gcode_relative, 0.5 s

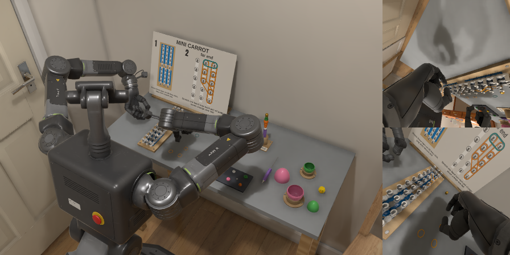R 459 -5 44, 2 0 -100, 99 14 2, 7, tips 18 31 106, 18 63 108, 6 43 74, -10 40 66, -22 39 60. L 479 187 61, -25 -93 -28, 38 -36 85, 1, tips 18 -35 106, 18 -59 108, 6 -43 74, -10 -40 66, -22 -39 59. Base. Camera -419 -680 1132, 59 42 -69, 54 -84 -5

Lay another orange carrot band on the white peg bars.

T1 G91 G1 X-21.2 Y-23.4 Z-13.8 A0.5 B-0.9 C-15.9 S6.3
T2 G91 G1 X0.0 Y0.0 Z0.0 A0.0 B0.0 C0.0 S1.1
